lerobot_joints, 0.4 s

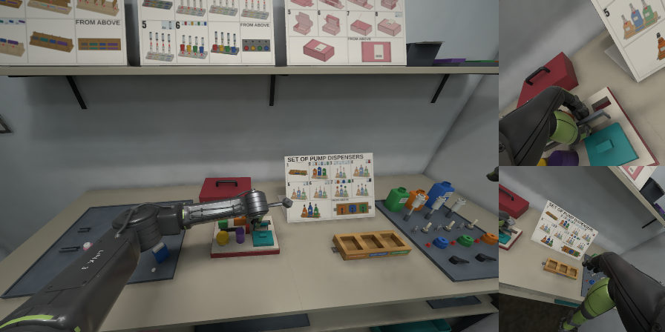R joints 120 72 -58 113 -81 115 -137, 333 -336 463, -1 0 -100, 100 0 -1, 96, tips 15 -12 123, 21 106 124, 4 106 125, -13 107 122, -28 104 102. L joints 72 22 -83 89 38 -83 85, 570 61 74, 0 -5 -100, -96 -27 2, 14, tips 15 -32 125, 24 -61 126, 6 -61 125, -10 -40 63, -22 -39 56. Torso joints 462. Base. Head 10 30. Camera 112 13 606, 85 15 -51, 17 -99 0
{"right_j1.pos": 119.8, "right_j2.pos": 71.8, "right_j3.pos": -57.6, "right_j4.pos": 113.4, "right_j5.pos": -81.3, "right_j6.pos": 114.6, "right_j7.pos": -137.2, "right_grip.pos": 100, "right_thumb_x.pos": 15.0, "right_thumb_y.pos": -12.1, "right_thumb_z.pos": 123.0, "right_index_x.pos": 21.1, "right_index_y.pos": 105.7, "right_index_z.pos": 124.2, "right_middle_x.pos": 4.0, "right_middle_y.pos": 106.3, "right_middle_z.pos": 125.3, "right_ring_x.pos": -12.5, "right_ring_y.pos": 106.7, "right_ring_z.pos": 121.6, "right_little_x.pos": -28.1, "right_little_y.pos": 104.4, "right_little_z.pos": 102.2, "left_j1.pos": 72.1, "left_j2.pos": 21.7, "left_j3.pos": -83.3, "left_j4.pos": 88.8, "left_j5.pos": 37.7, "left_j6.pos": -82.9, "left_j7.pos": 85.4, "left_grip.pos": 14, "left_thumb_x.pos": 14.8, "left_thumb_y.pos": -32.5, "left_thumb_z.pos": 124.7, "left_index_x.pos": 23.5, "left_index_y.pos": -61.1, "left_index_z.pos": 125.7, "left_middle_x.pos": 6.3, "left_middle_y.pos": -61.1, "left_middle_z.pos": 125.4, "left_ring_x.pos": -9.8, "left_ring_y.pos": -40.1, "left_ring_z.pos": 62.7, "left_little_x.pos": -21.6, "left_little_y.pos": -39.1, "left_little_z.pos": 55.9, "t1.pos": 462.1, "forward.pos": 0.0, "left.pos": 0.0, "turn_left.pos": 0.0, "pan.pos": 9.8, "tilt.pos": 30.2}

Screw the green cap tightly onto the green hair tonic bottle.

{"right_j1.pos": 119.8, "right_j2.pos": 71.8, "right_j3.pos": -57.6, "right_j4.pos": 113.4, "right_j5.pos": -81.3, "right_j6.pos": 114.6, "right_j7.pos": -137.2, "right_grip.pos": 100, "right_thumb_x.pos": 14.9, "right_thumb_y.pos": -12.0, "right_thumb_z.pos": 123.1, "right_index_x.pos": 21.1, "right_index_y.pos": 105.6, "right_index_z.pos": 124.3, "right_middle_x.pos": 3.9, "right_middle_y.pos": 106.3, "right_middle_z.pos": 125.3, "right_ring_x.pos": -12.6, "right_ring_y.pos": 106.7, "right_ring_z.pos": 121.6, "right_little_x.pos": -28.2, "right_little_y.pos": 104.3, "right_little_z.pos": 102.2, "left_j1.pos": 72.4, "left_j2.pos": 21.7, "left_j3.pos": -83.1, "left_j4.pos": 89.1, "left_j5.pos": 38.0, "left_j6.pos": -83.3, "left_j7.pos": 85.3, "left_grip.pos": 14, "left_thumb_x.pos": 14.8, "left_thumb_y.pos": -32.4, "left_thumb_z.pos": 124.8, "left_index_x.pos": 23.9, "left_index_y.pos": -60.6, "left_index_z.pos": 125.7, "left_middle_x.pos": 6.3, "left_middle_y.pos": -61.6, "left_middle_z.pos": 125.5, "left_ring_x.pos": -9.8, "left_ring_y.pos": -40.2, "left_ring_z.pos": 65.7, "left_little_x.pos": -21.5, "left_little_y.pos": -39.0, "left_little_z.pos": 59.5, "t1.pos": 462.2, "forward.pos": -0.1, "left.pos": 0.1, "turn_left.pos": 0.0, "pan.pos": 9.8, "tilt.pos": 30.2}
